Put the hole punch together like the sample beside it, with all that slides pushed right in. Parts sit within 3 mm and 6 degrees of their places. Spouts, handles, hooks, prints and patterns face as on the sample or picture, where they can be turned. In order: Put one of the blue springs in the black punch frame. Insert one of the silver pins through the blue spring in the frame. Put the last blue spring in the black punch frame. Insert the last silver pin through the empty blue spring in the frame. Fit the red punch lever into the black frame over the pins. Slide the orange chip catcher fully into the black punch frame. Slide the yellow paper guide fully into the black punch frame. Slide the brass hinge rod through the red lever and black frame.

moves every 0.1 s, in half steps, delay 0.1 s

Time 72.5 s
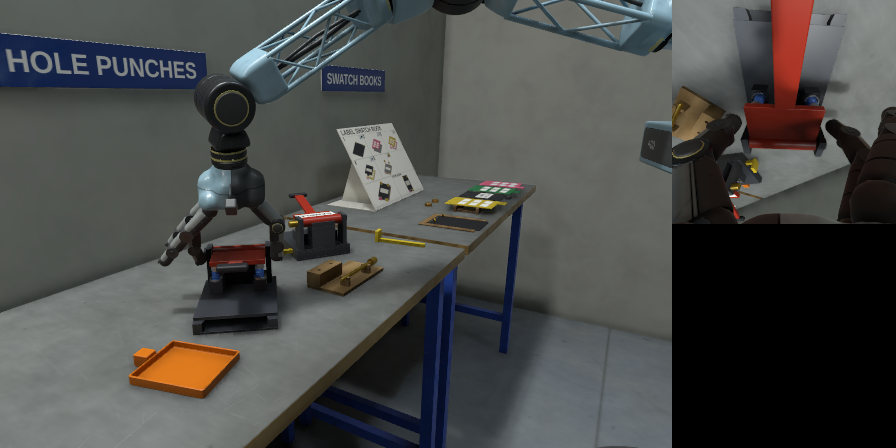C515 R455566455496598520401499486117t500429676i530624657m500569678r470624658e555444470

R502450500496498500500t500504500m500495500
R504440500490494497500t500507500m500492500
R506436501480488496500t500510500m500489500e522476550
R508444499472484493500t500509500m500489500
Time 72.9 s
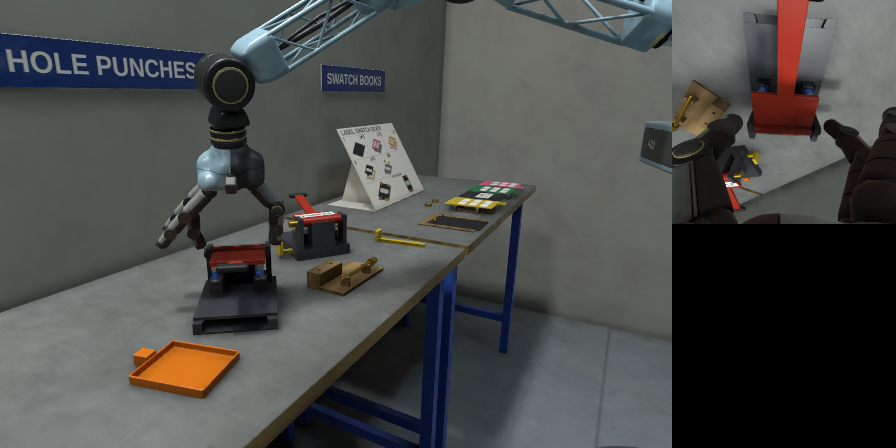C515 R456555454497599516401499483107t500433676i530624657m500563678r470624657e559438476

R506458501474484494500t500507500m500488500
R502472498480488496500t500506500m500488500
R502486496488494497500t500506500m500488500
Rt500507500m500489500
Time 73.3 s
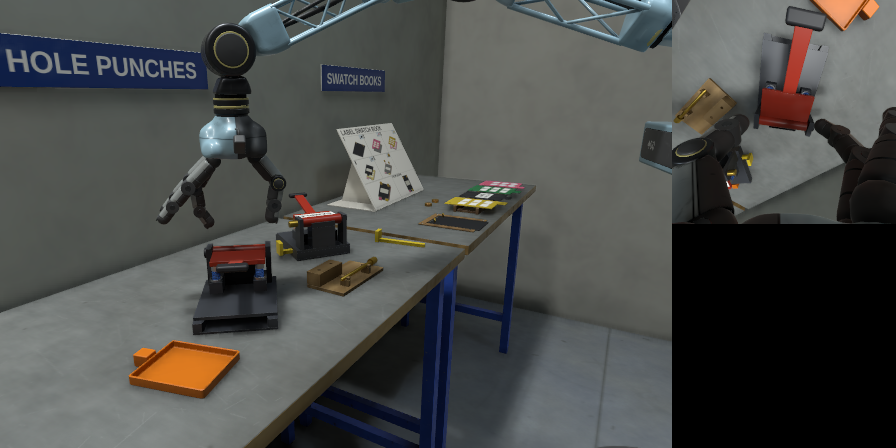C515 R457547454499600499404499473083t500442676i530624657m500548678r470624657e561438484

Rt500508500m500489500
Rt500509500m500488500
R500500502t500510500m500488500
R500500500t500511500m500490500
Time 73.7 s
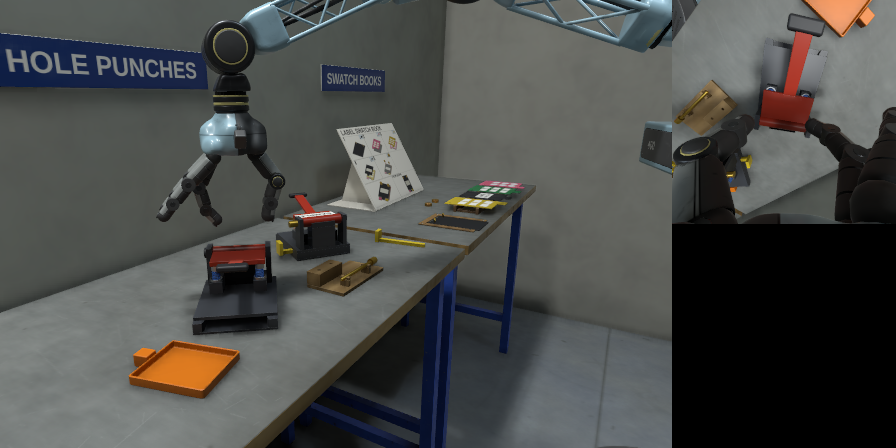C515 R457547454499600499404499473060t500451676i530624657m500534678r470624657e561438484

Rt500512500m500495500
Rt500512500m500497500
R500498502t500512500 B501500501
Rt500505499i500499501m500490498r500499501 B507500507
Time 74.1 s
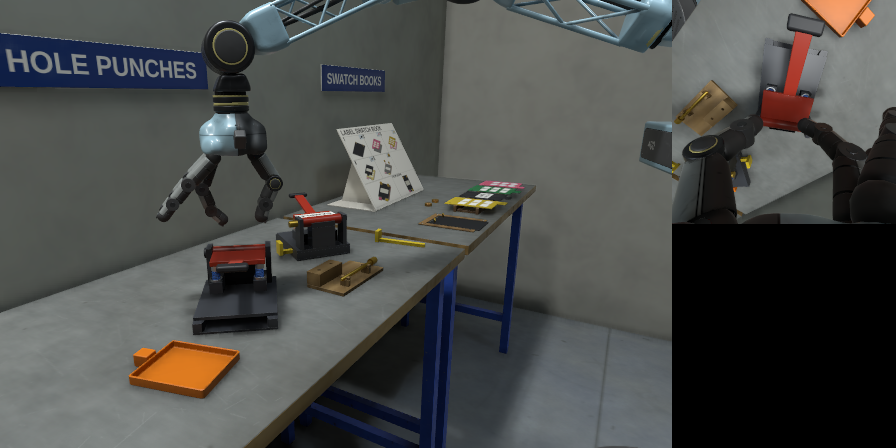C515 R457547454499600499404499473041t500464676i530624657m500528678r470624657e561438484

R500500502i500501500m500499500r500501500 B519500520
R498502496t500503499 B533501534
Rt500504500 B545502546
R498502496 B554503554
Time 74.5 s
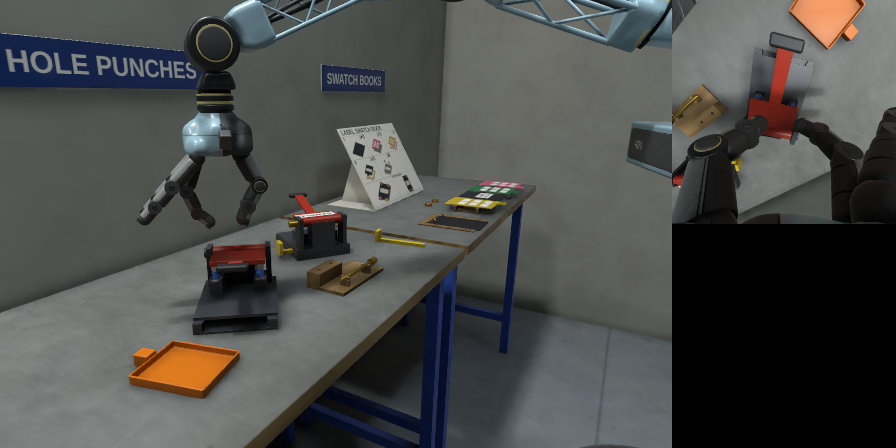C515 R444547435499600498407499464036t500468676i530624657m500527678r470624658e545438476

B559503559
R498502498 B560503560
R500500498 B557503557
B550503551
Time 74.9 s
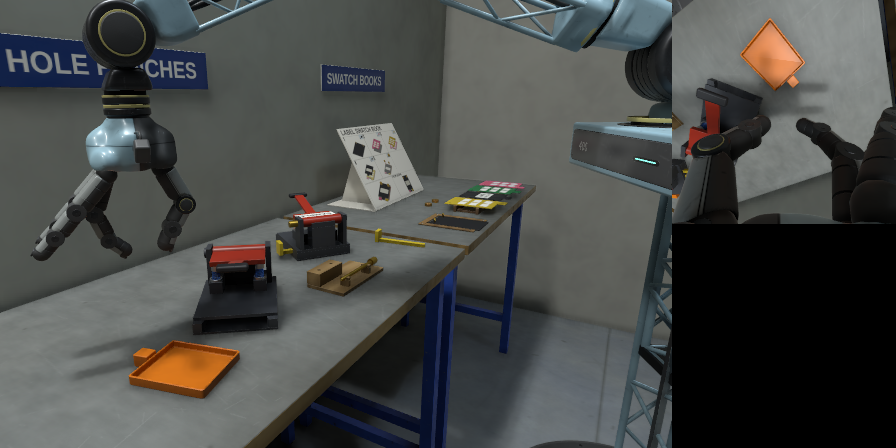C515 R426547402500600498414499450034t500470676i530624658m500527678r470624658e517438455

B540502541
R502498504 B528501527
B514501512
R501496508
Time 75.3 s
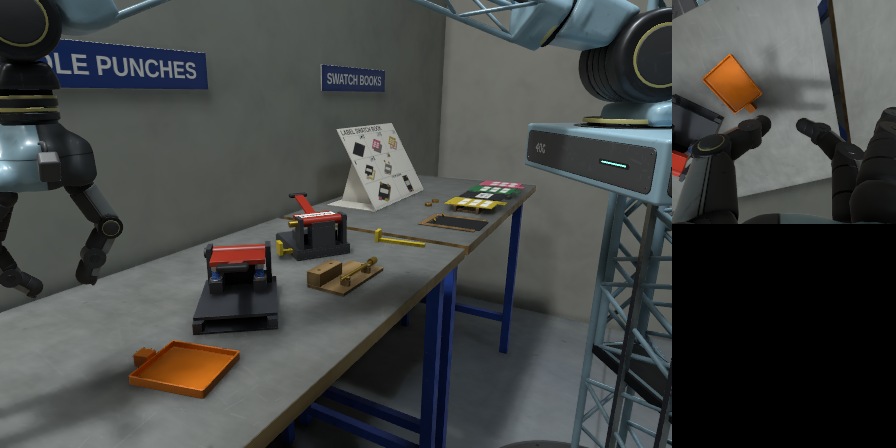C515 R417547378500600499420499441034t500470676i530624658m500527678r470624658e504438443

hold
hold
hold
hold
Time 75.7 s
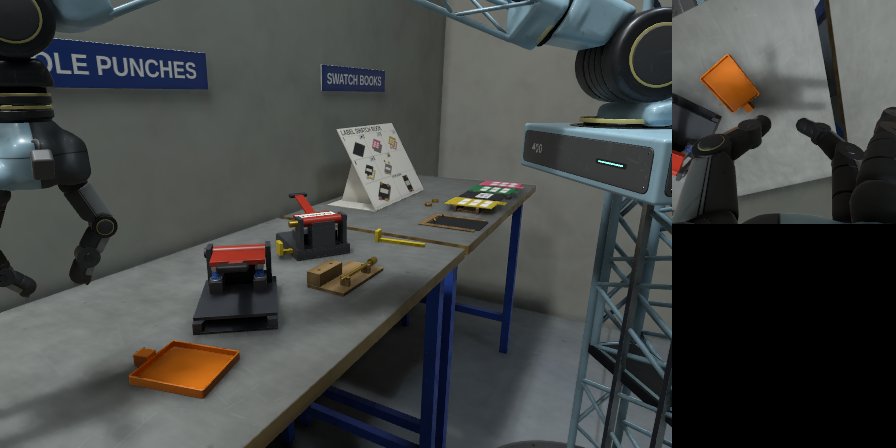C515 R417547379500600499420499441034t500470676i530624658m500527678r470624658e504438444

hold
R505506514494492495500
R509514531489484491500
R511530551481474486500
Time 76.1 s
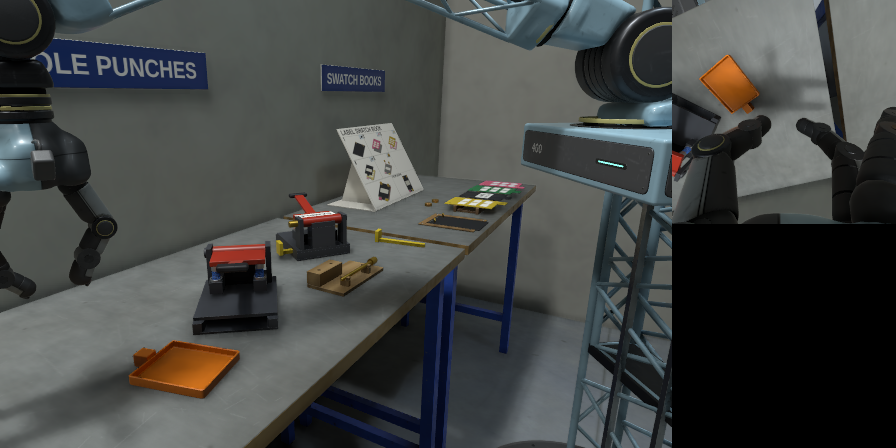C515 R418548380502600496422499437034t500470676i530624658m500527678r470624658e504439448

R516544562474466480500
R518562568470460473500
R516568568471456469500
R515572560475456468500e477616510
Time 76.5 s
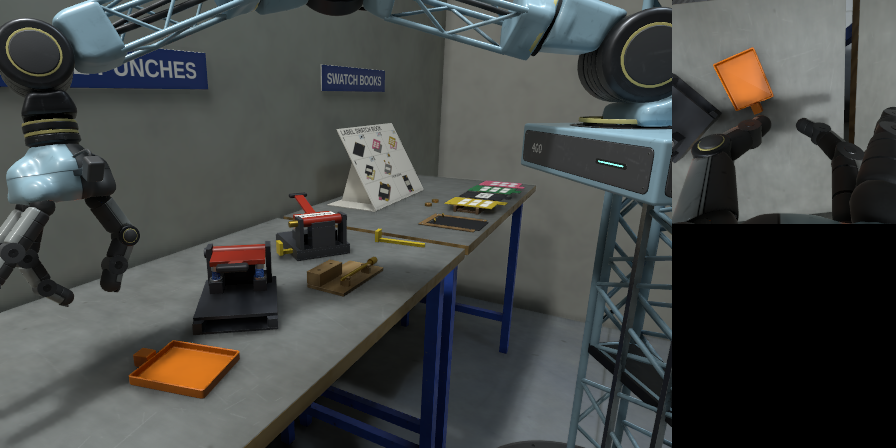C515 R421557393520596481441496419034t500470676i530624658m500527678r470624658e500456464

R513570551479460468500e477610466
R513566537484466472500e481604444
R514566523490474479500e487600447
R513556511497484488500e493578465
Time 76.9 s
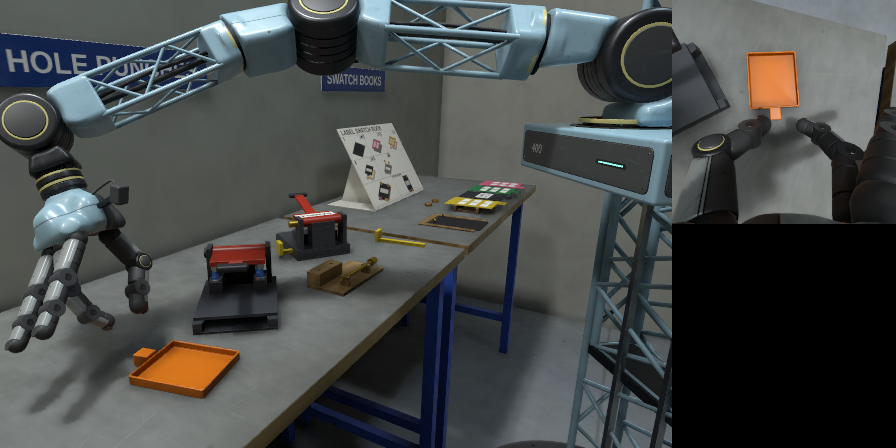C515 R425574403547585477466493406034t500470676i530624658m500527678r470624658e496479456

R512542503501494494500e497544484
R508522499
hold
hold
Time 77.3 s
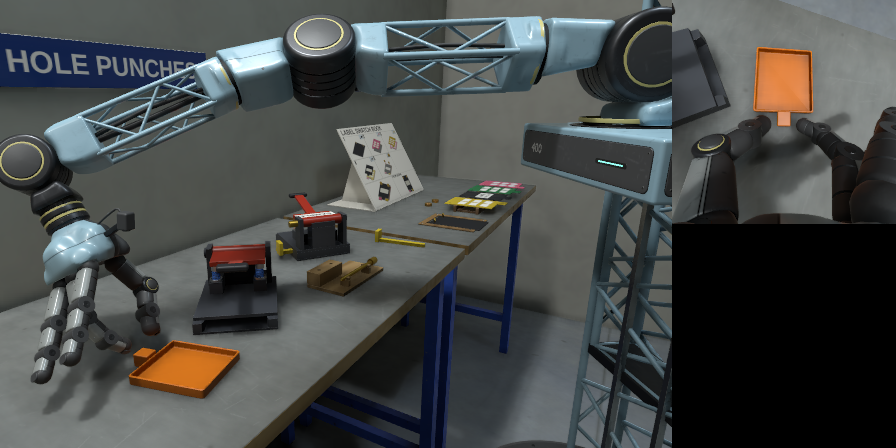C515 R426580404550584478469493405034t500470676i530624658m500527678r470624658e495485454

hold
hold
R500510498500500502500
R502518498500502502500
R504522498500502502500
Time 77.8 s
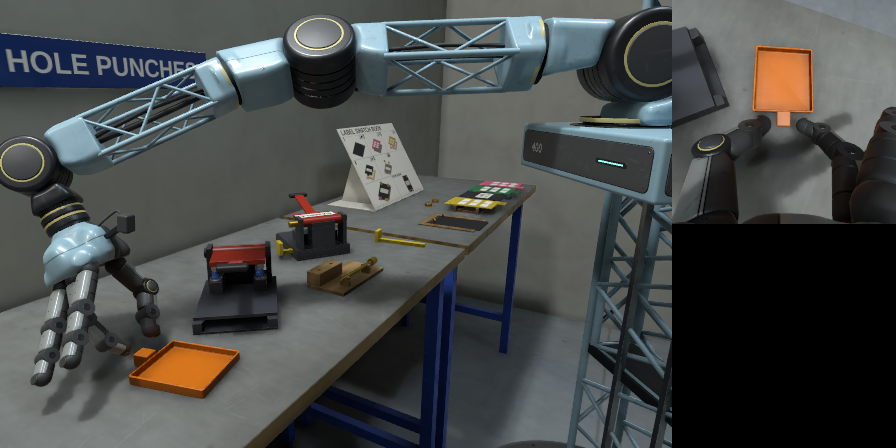C515 R426582403549584478468493405034t500470676i530624658m500527678r470624658e495485454

R504520498t500501500m500499500
R504518496t500505500m500495500
R504516496t500508500m500492500
Rt500511500m500489500
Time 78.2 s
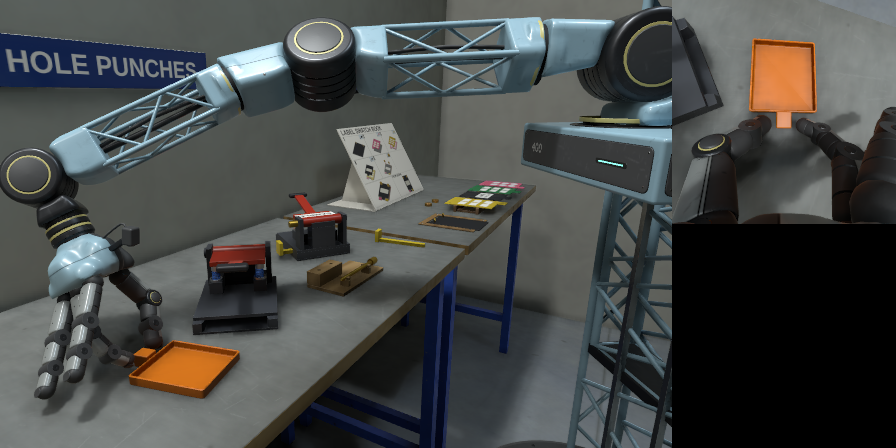C515 R427585403548585477468493406029t500472676i530624658m500525678r470624658e495486454

Rt500502500i500501499m500496499r500501499
Rt500511497i500498501m500484494r500498501
Rt500520491i500495504m500471485r500495504
Rt500527487i500492506m500462479r500492506
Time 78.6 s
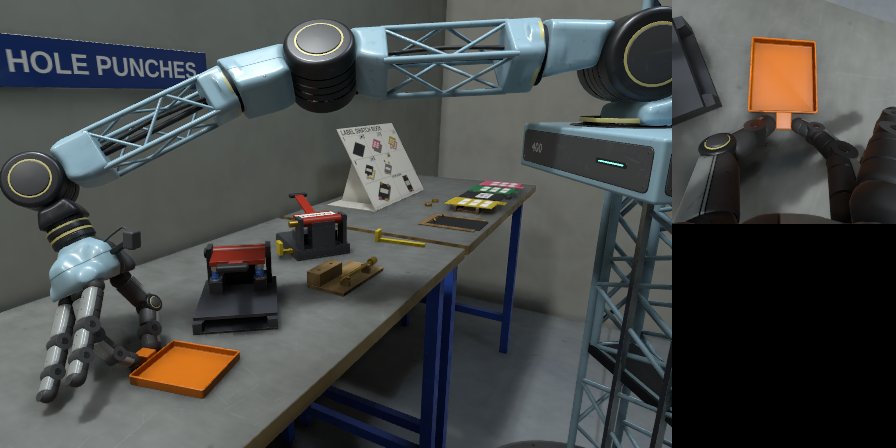C515 R427585403548585478468493405016t500478675i530619662m500518677r470619662e495486454

R500500500i500493505m500464480r500493505
R500486500i500495503m500463480r500495503
R500470498500498500500t500520492i500498502m500469486r500498502
R504460496500490500500t500515495i500499501m500477491r500499501
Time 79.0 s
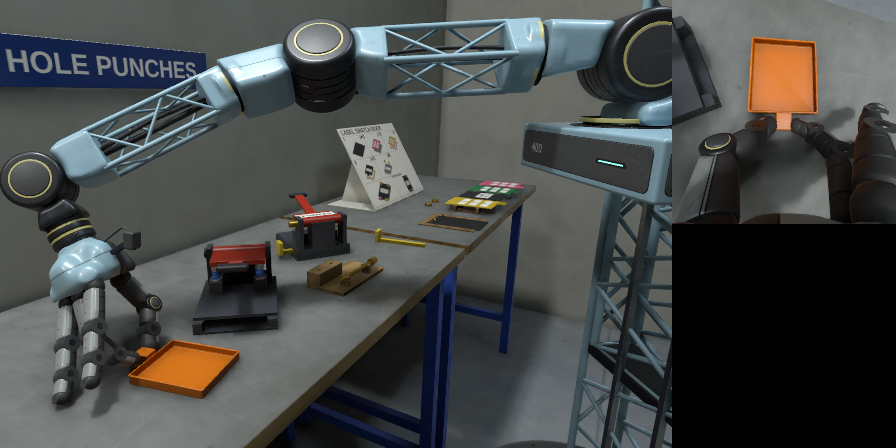C515 R427583403548585478469493405015t500479675i530606672m500518677r470606672e495484455

R513460491500478500500t500510497m500483494
R524470482500460500500
R534480475500444500500t500511496r500501500
R541486470500434498500t500513495i500501499m500481492
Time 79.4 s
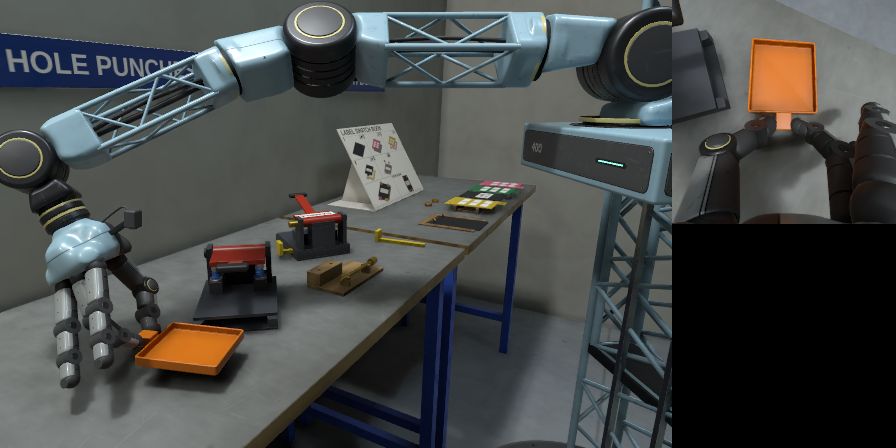C515 R431577400551585489490493401016t500478675i530607671m500518677r470607671e495478449

R545488470502430498500t500516494m500477490
R547492470502430500500t500518492m500473487e504466458
R547492470500430500500t500521491i500498501m500469485e505460464
R547496470500430498500t500523489i500496502m500466482e507462467
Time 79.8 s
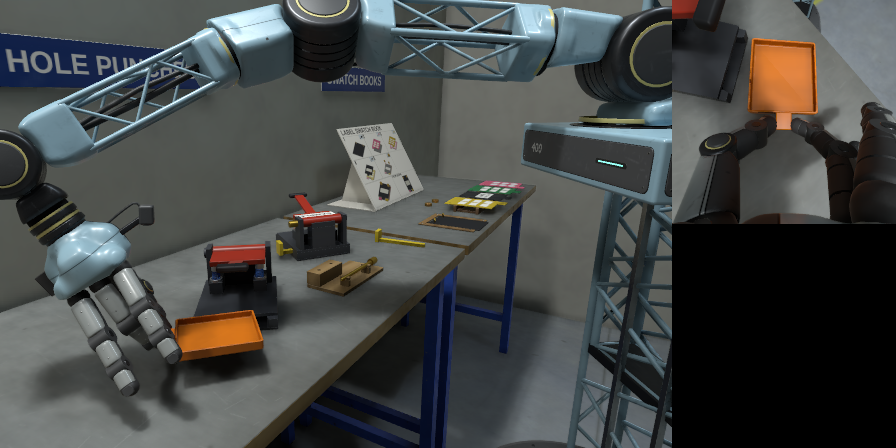C515 R442575394549585519547493412016t500479675i530607671m500518677r470606671e496471440

R547496470502430500500t500525488m500462479e509454469
R549498470502430500500i500496502e511452473
R551498472500432500500i500496502
R551502470500432498500i500496502
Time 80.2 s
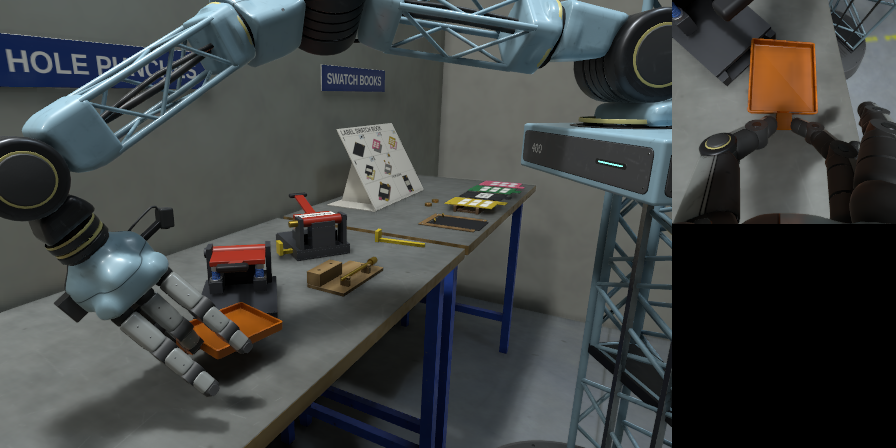C515 R451575389534585540581494442015t500480675i530602673m500518677r470606671e498460434

R549506472500432500500
R549508472500432500500i500497501e512460481
R548508476500432500500e511464489
R541516492500440500500i500497501
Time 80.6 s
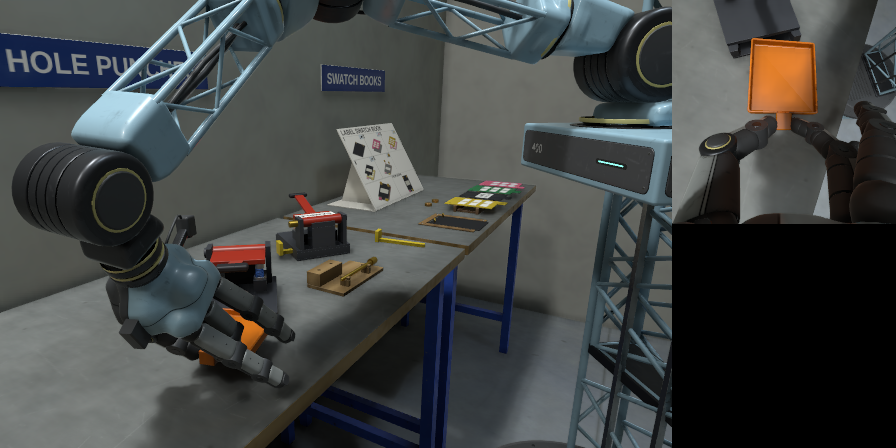C515 R462576383510585552599495490015t500480675i530598675m500518677r470606671e501451430

R531520509498452500500i500497501
R516520524498472498500
R503514528
R498510518t500522490i500499501m500465482
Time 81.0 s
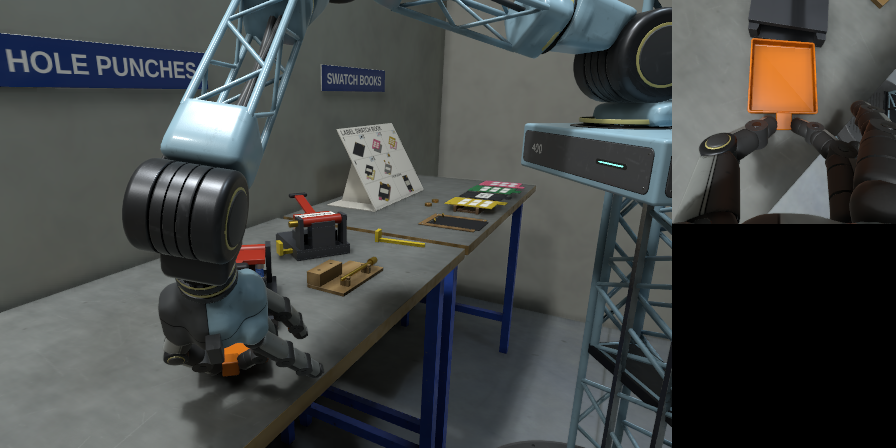C515 R467580386494585552598494521015t500480675i530595676m500518677r470606671e502447433

R499502506t500517493i500497502m500473487r500499500
Rt500512496i500495502m500481492
Rt500510496i500497501m500483493r500501499
Ri500500499
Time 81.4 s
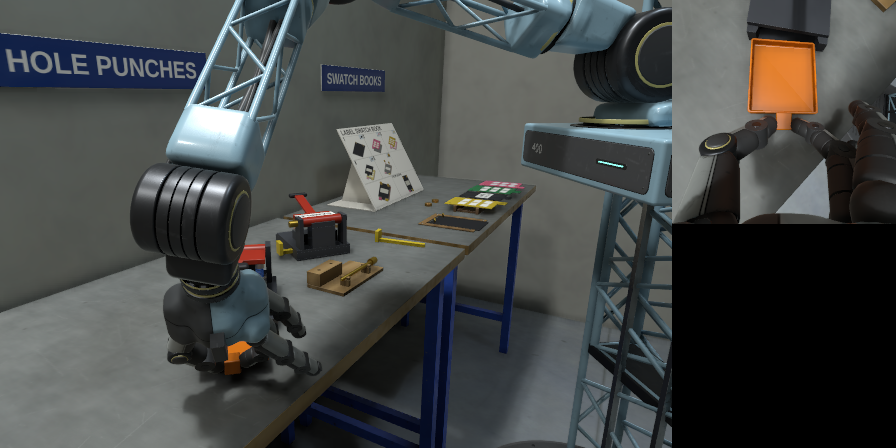C515 R467581387495585552598494520016t500479675i530591678m500518677r470601675e502447433

R500500500t500511496i500503499r500507496
hold
hold
R503502510500498504500
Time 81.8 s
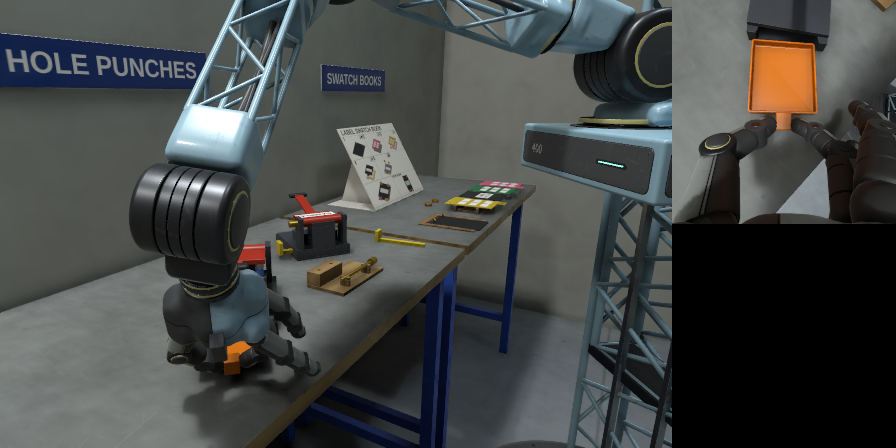C515 R467581387495585552598494520016t500479675i530594677m500518677r470605672e502447433

R504506518
R504510518500498504500
R501512514
R505512509
